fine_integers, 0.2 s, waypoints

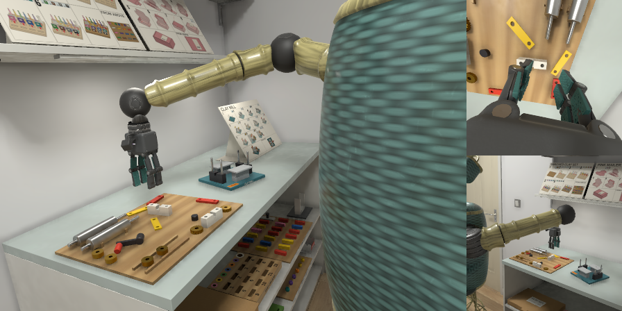R 771 126 115, -1 0 -100, 95 31 -1, 51. Base. Camera -102 480 395, 76 -60 -24, -63 -77 -7
77065,12570,11461,-18458,-25384,115,5114,0,0,0

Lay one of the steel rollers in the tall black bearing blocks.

76253,17870,10737,-18114,-25609,-20,4694,1,1,-2
